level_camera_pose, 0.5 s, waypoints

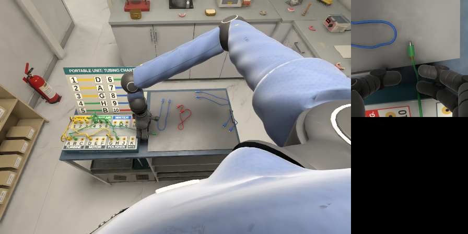R -166 854 433, 0 100 -1, -18 -1 -98, 26, tips 0 -25 159, 15 23 160, -15 23 160. Base. Head -25 58. Camera 899, 0 85 52, 100 0 0
R458713358500600499482499402026t500500500i500500500m500500500 B500500500 E500500

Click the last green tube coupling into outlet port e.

R463722357500600499485499401028t500499500m500501499 E501500
